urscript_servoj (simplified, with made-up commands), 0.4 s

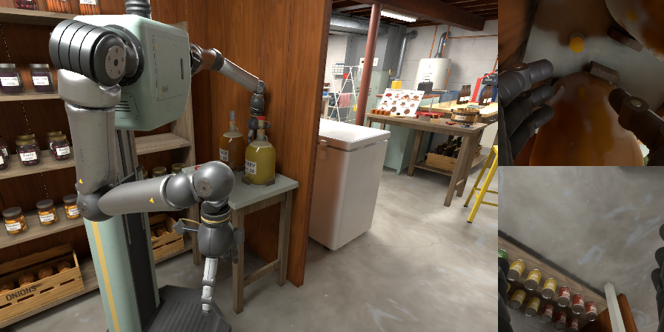R joints -15 -3 13 129 1 -115 -104, 343 -302 145, 0 0 -100, 0 100 0, 126, tips 0 -75 145, 23 74 147, 0 74 147, -23 74 147. L joints 47 96 -80 75 -62 10 140, 255 733 166, -7 1 -100, -37 -93 1, 49, tips 0 34 145, 23 -32 147, 0 -32 147, -23 -32 147. Torso joints 786. Base. Camera 491 -758 586, -16 92 -35, 98 18 1
right: servoj([-0.2531, -0.0546, 0.2305, 2.2566, 0.0141, -1.9985, -1.8202])
right: rq_move(0)
right: set_thumb([0.000, -0.075, 0.145])
right: set_index([0.023, 0.074, 0.147])
right: set_middle([0.000, 0.074, 0.147])
right: set_ring([-0.023, 0.074, 0.147])
left: servoj([0.8147, 1.6825, -1.3904, 1.3128, -1.0908, 0.1811, 2.4482])
left: rq_move(156)
left: set_thumb([0.000, 0.034, 0.145])
left: set_index([0.023, -0.032, 0.147])
left: set_middle([0.000, -0.032, 0.147])
left: set_ring([-0.023, -0.032, 0.147])
set_torso([0.786])
set_base([0.000, 0.000, 0.0000])

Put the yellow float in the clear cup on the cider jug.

left: servoj([0.7296, 1.5393, -1.4676, 1.1595, -0.9260, 0.2166, 2.4567])
left: set_index([0.023, -0.033, 0.147])
left: set_middle([0.000, -0.033, 0.147])
left: set_ring([-0.023, -0.033, 0.147])
set_base([0.000, 0.000, -0.0001])
